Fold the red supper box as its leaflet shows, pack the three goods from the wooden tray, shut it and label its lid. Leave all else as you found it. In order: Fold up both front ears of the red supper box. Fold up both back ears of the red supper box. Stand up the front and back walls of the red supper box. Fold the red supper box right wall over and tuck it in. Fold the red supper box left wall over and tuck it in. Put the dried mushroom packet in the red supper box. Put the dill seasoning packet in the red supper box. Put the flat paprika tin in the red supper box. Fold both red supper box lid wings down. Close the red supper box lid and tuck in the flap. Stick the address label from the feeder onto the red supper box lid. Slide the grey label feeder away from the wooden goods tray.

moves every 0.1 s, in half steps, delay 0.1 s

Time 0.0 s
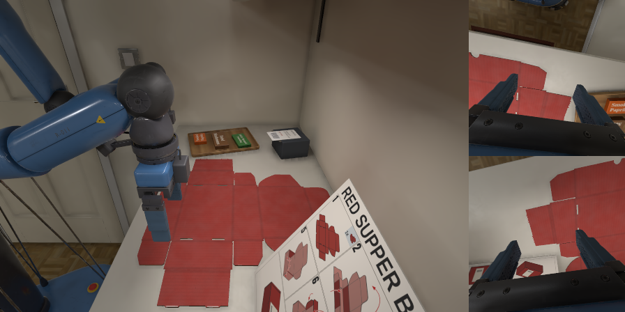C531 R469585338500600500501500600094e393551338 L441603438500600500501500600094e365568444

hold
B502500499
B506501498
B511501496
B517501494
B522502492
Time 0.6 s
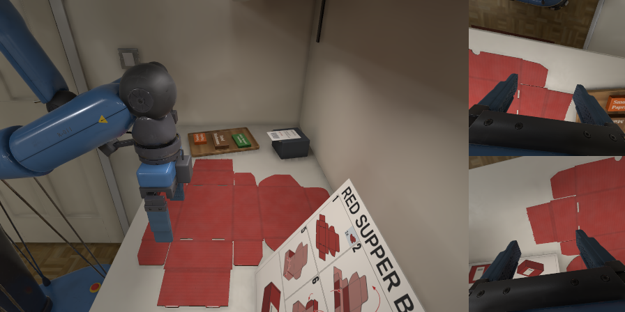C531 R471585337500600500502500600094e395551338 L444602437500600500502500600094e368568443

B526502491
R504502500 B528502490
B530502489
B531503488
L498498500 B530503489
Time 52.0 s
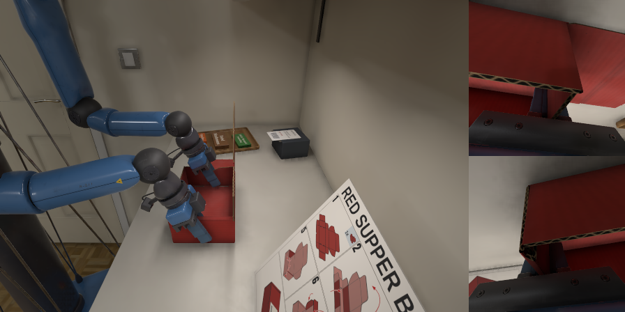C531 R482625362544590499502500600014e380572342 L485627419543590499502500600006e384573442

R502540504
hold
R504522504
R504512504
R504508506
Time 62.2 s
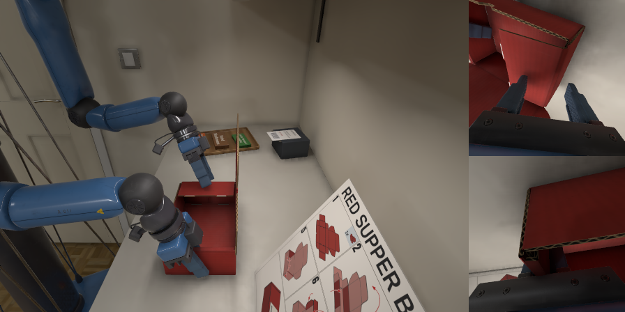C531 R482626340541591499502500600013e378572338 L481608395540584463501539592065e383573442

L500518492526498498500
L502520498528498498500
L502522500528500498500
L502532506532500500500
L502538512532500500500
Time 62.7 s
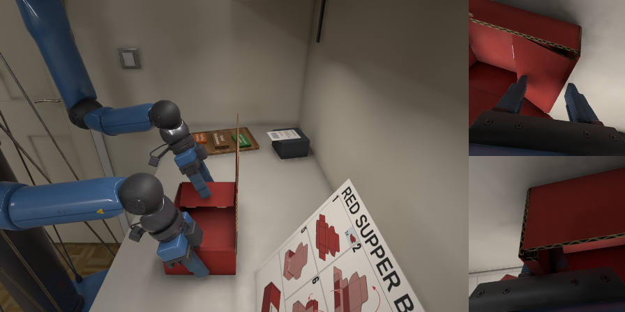C531 R482626340541591499502500600013e378572338 L481613393543589485502516599065e386573438

L500526510520500500500
hold
hold
L506514506500500500460
L512526512502500500460
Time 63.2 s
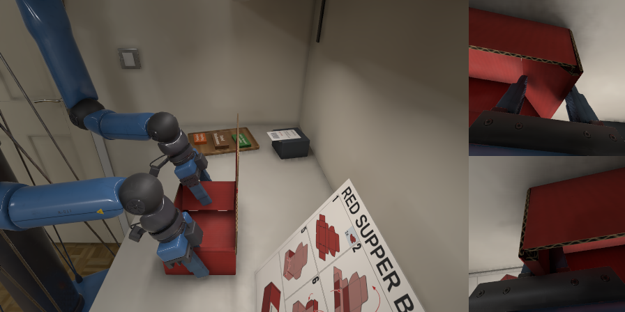C531 R482626340541591499502500600013e378572338 L481618394543590499502501600065e388572436

L512530514502500502460
L512526512500500500460
L508516508500500500464
L504510510
hold
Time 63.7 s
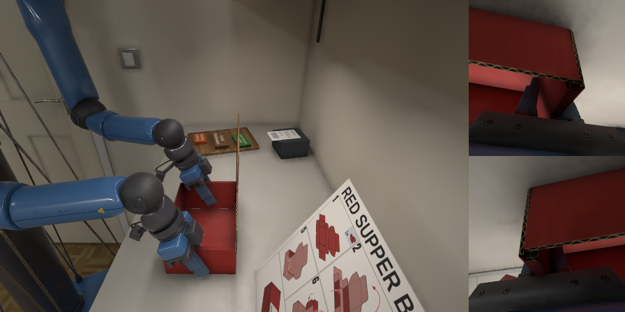C531 R482626340541591499502500600013e378572338 L483623396543590498502502600026e389572436

hold
L502520502
L502528502
L500538502
L500544502
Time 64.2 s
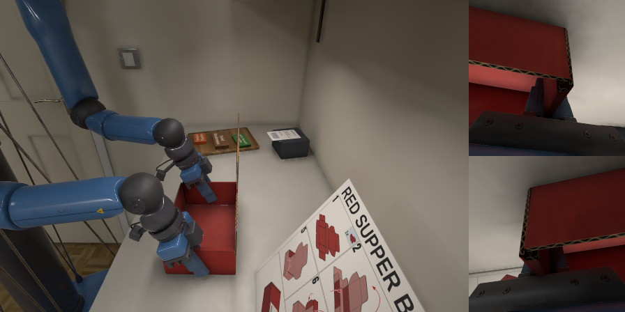C531 R482626340541591499502500600013e379572338 L484623397543590499502501600016e389572437

L500542500
L502538500
hold
R502510502 L502534500
L502522500500498498500
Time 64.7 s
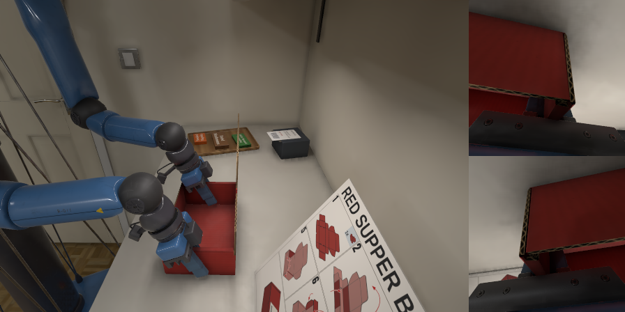C531 R482626340541591499502500600013e379572338 L483626397542591499502500600014e390572436

L502512500
L502508500
hold
hold
R502502500500500500500 L502502500500500500500
hold
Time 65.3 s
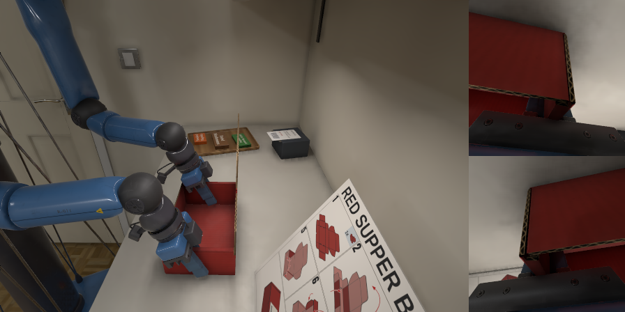C531 R482626340541591499502500600013e378572338 L483626397542591499502500600014e389572436

hold
hold
hold
R500500500500500500500 L500500500500500500500
hold
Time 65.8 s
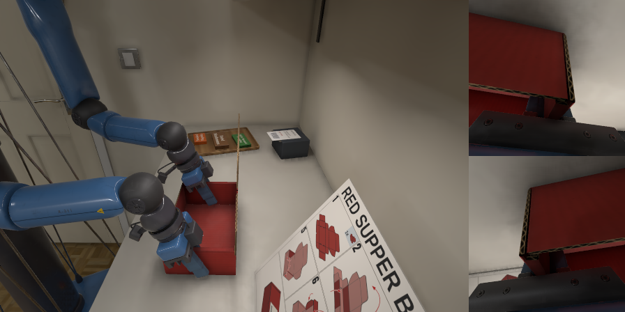C531 R482626340541591499502500600013e378572338 L483626397541591499502500600014e389572436

hold
hold
R500500500500500500540 L500500500500500500540
R500500500500500500540 L500500500500500500540
R500500500500500500540 L500500500500500498540
R500500500500500500540 L500500500500500498540
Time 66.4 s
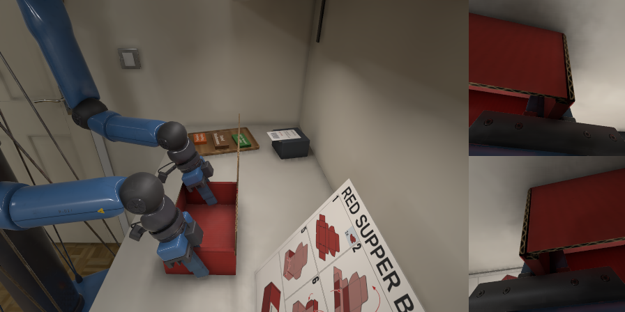C531 R482626340541591499503500600013e378572338 L483626397540591499502500600014e389572436

R500500500500500500540 L500502500500500500540
R500502500500500500534 L500502500500500500540
hold
hold
hold
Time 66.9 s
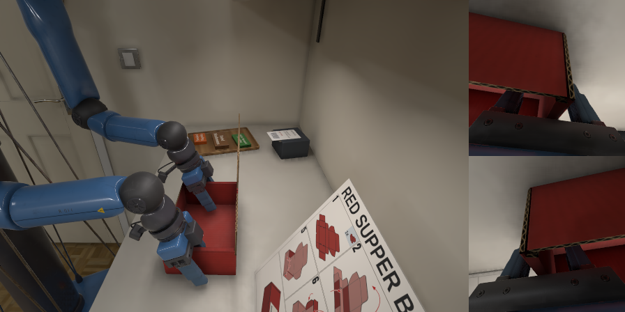C531 R482626340541591499503500600059e378572338 L484626397541591499502500600073e389572436

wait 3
R500500500 L498498500
R498492500500498496500 L494472500500498496500
R496482502 L490438502
R492466502 L484410506500498498500
R490452500 L482400516500494500500
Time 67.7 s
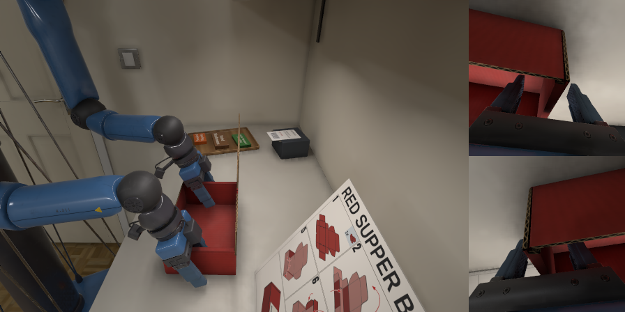C531 R482624340542591500502500600064e377573338 L482619398542591499502500600073e388572437

R490446500 L486418550498478502500
R492446500 L494448586496458504500
R494446498 L502480606494446506500
R496446494500498500500 L506500616494442506500
R498450486502496500500 L506510618494440506500
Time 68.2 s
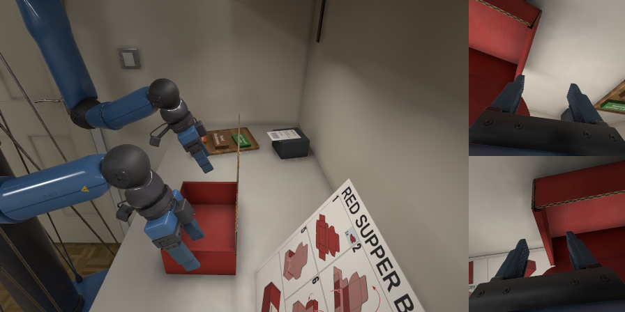C531 R479610340542591500502500600064e376573338 L480602414539592507475503597073e387573439

R502452478504492500500 L504510616494440506500
R506458468506488502500 L504510616494440506500
R510464462508486502500 L504510616494440506500
R514472458508484502500 L504512616494442506500
R516478456508484502500 L504512616494442506500
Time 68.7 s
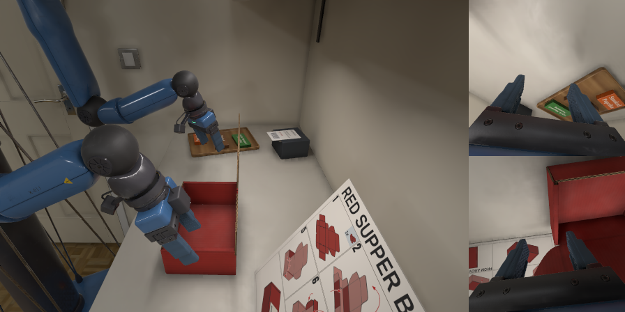C531 R480597333542591507493495600064e381572336 L481604446526595519427506568073e390572443

R518480456508484500500 L502510614496440506500
R516480456508484500500 L504508614496440506500
R514482456508484502500 L502510612494440506500
R516480456508484502500 L502510612494442504500
R514482460506484502500 L502510606494446504500
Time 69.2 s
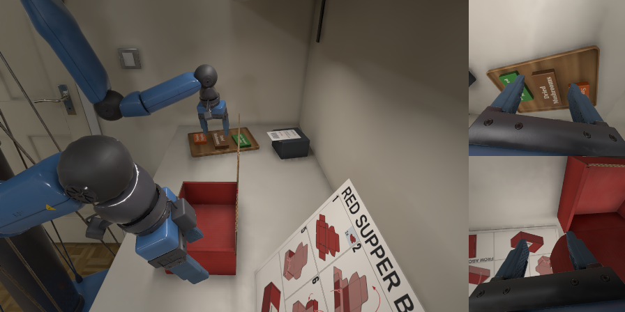C531 R484592321538590521478487597064e391569329 L482607477507597523402503517073e401569450

R512486468506488502500 L502508592496450504500
R506492482504494500500 L502504558498468504500
R502496494
hold
hold
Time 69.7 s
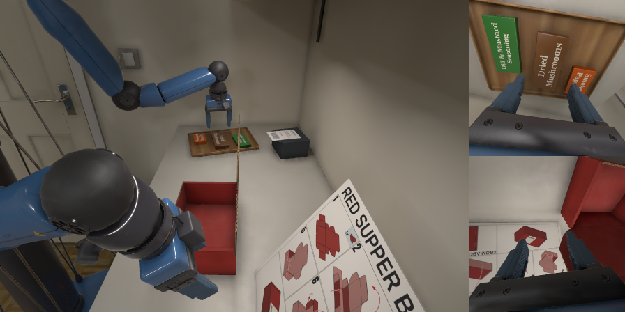C531 R487589314535589528469483593064e397566324 L483609497496598520402500482073e411565458

hold
L500500500
R500500500
R498500500
hold
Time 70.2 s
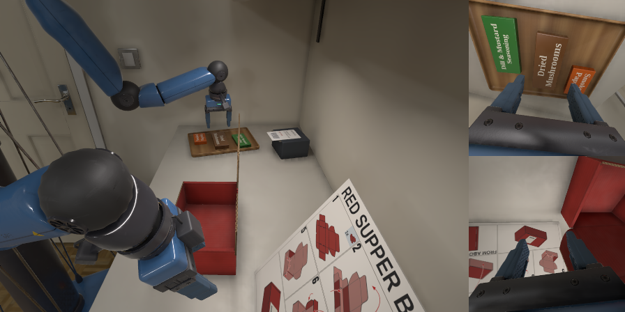C531 R487589314536589528469483594064e397566324 L483609496496598520402500482073e411565458

hold
hold
L502532500
R500500500 L504566500500498500500
L502568500
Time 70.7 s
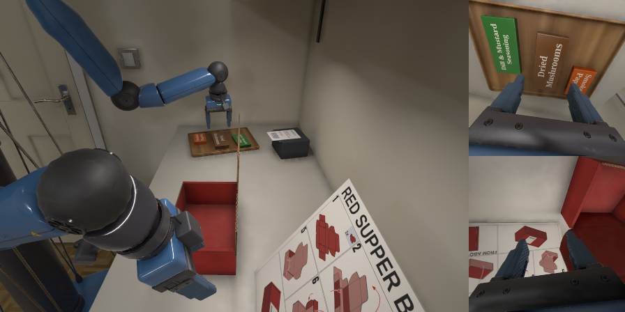C531 R486589314536589528469483594064e397566324 L483612496496598520402500482073e411565458

L500552500
L500540500
L500530500
L500514500
hold
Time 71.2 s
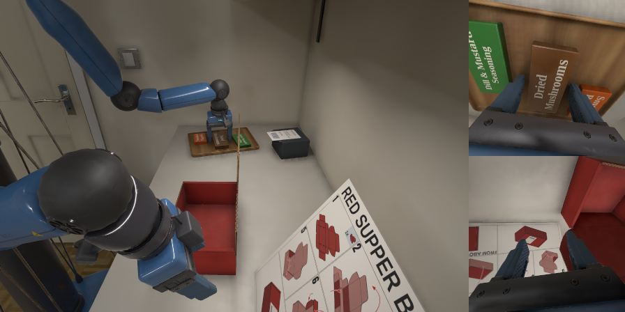C531 R487589314536589528469483594064e397566324 L484626496496598520402500482073e410565458

hold
L500500500500500500497
L500500500500500500496
hold
L500498500500500500497
hold
